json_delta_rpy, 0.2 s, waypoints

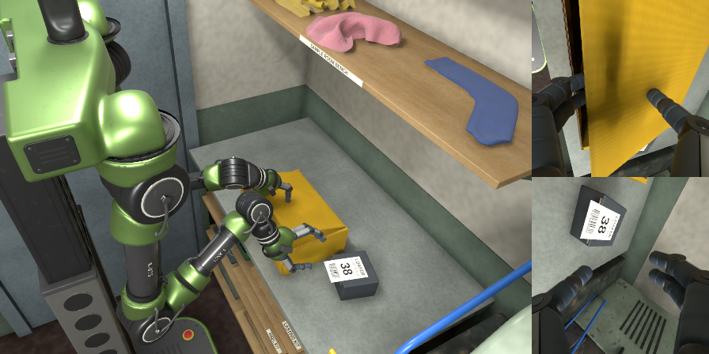R 468 -221 1069, 83 -18 -53, 55 35 75, 67, tips 0 -43 145, 12 41 146, -12 41 146. L 483 15 1020, 34 0 -94, 94 0 34, 68, tips 0 40 146, 12 -45 146, -12 -45 146. Base. Camera 17 -794 1975, 35 66 -67, 90 -44 2

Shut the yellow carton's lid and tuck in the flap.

{"right": {"position": {"x": 13.4, "y": -10.9, "z": -20.1}, "rotation": {"roll": 9.0, "pitch": 2.1, "yaw": -7.9}, "thumb": {"thumb_x": 0.0, "thumb_y": 0.1, "thumb_z": -0.1}, "index": {"index_x": 0.0, "index_y": 0.5, "index_z": -0.2}, "middle": {"middle_x": 0.0, "middle_y": 0.6, "middle_z": -0.2}}, "left": {"position": {"x": 1.3, "y": 0.8, "z": -4.2}, "rotation": {"roll": -0.2, "pitch": -1.2, "yaw": 0.1}, "grip": 0.42, "thumb": {"thumb_x": 0.0, "thumb_y": -0.8, "thumb_z": 0.2}, "index": {"index_x": 0.0, "index_y": 4.1, "index_z": 0.2}, "middle": {"middle_x": 0.0, "middle_y": 3.5, "middle_z": 0.1}}, "base": {"forward": -0.1, "left": 0.1, "turn_left": 0.0}}
